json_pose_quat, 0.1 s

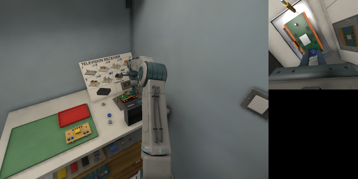R 643 -248 907, 0 -1 -100, 93 -36 0, 24. Base. Camera -1 107 1484, 69 -39 -61, -49 -87 0
{"arm": {"position": [0.643, -0.248, 0.907], "rotation": [0.004, 0.826, 0.564, -0.002], "gripper": 0.024}, "base": [0.000, 0.000, 0.000]}

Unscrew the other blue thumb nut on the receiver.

{"arm": {"position": [0.642, -0.247, 0.907], "rotation": [0.004, 0.645, 0.764, -0.001], "gripper": 0.020}}
